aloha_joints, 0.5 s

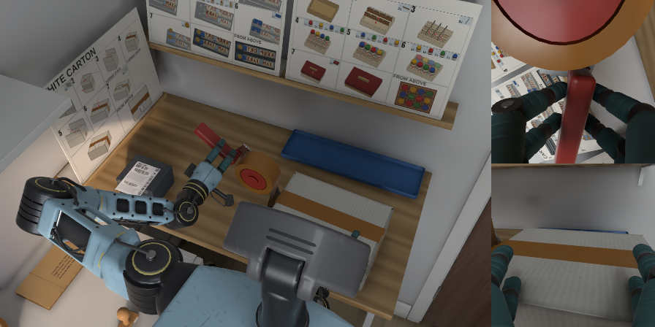R joints -9 -7 -46 100 -75 -33 154, 475 89 999, 96 24 -11, 24 -97 0, 112, tips 19 -66 131, 19 66 131, -19 67 130, -19 -65 132. L joints 86 90 -126 120 -56 -52 108, 523 402 1078, 100 8 0, -3 46 -89, 15, tips 17 20 132, 19 -11 130, -19 -17 130, -19 14 131. Torso joints 789. Base. Camera -207 -102 1993, 58 35 -74, 51 -86 -1
[1.494, 1.566, -2.202, 2.092, -0.969, -0.909, 1.887, 0.13, 0.017, 0.020, 0.132, 0.019, -0.011, 0.130, -0.019, -0.017, 0.130, -0.019, 0.014, 0.131, -0.154, -0.117, -0.811, 1.743, -1.317, -0.584, 2.687, 1.00, 0.019, -0.066, 0.131, 0.019, 0.066, 0.131, -0.019, 0.067, 0.130, -0.019, -0.065, 0.132, 0.789, 0.000, 0.000, 0.000]

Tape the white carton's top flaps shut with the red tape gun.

[1.481, 1.601, -2.196, 2.028, -1.056, -0.851, 2.032, 0.00, 0.019, -0.014, 0.114, 0.019, 0.026, 0.101, -0.019, 0.027, 0.097, -0.019, -0.029, 0.097, -0.152, -0.119, -0.811, 1.729, -1.324, -0.587, 2.696, 0.69, 0.019, -0.043, 0.131, 0.019, 0.046, 0.131, -0.019, 0.046, 0.132, -0.019, -0.047, 0.132, 0.789, 0.000, 0.000, 0.000]
